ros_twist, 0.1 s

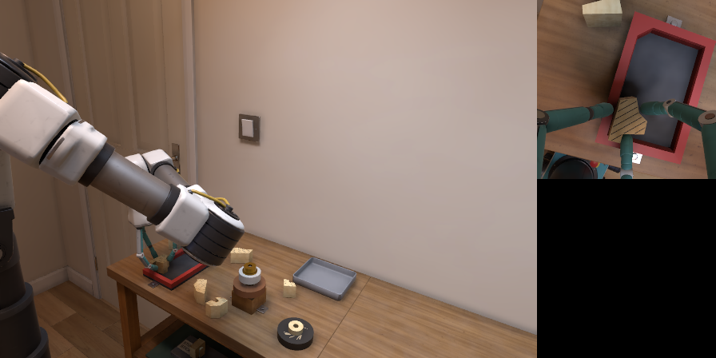R 373 -10 842, 23 0 -97, -5 -100 -2, 38, tips 0 -25 199, 22 13 200, -22 13 200. Base. Camera -67 -821 1394, 70 64 -31, 68 -73 4

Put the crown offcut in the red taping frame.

twist: {linear: {x: 0.016, y: -0.010, z: 0.081}, angular: {x: 0.01, y: 0.00, z: -0.04}}
gripper: {position: 0.037}
thumb: {thumb_x: 0.000, thumb_y: 0.000, thumb_z: 0.000}
index: {index_x: 0.000, index_y: 0.000, index_z: 0.000}
middle: {middle_x: 0.000, middle_y: 0.000, middle_z: 0.000}
cmd_vel: {linear: {x: 0.000, y: 0.000}, angular: {z: 0.00}}
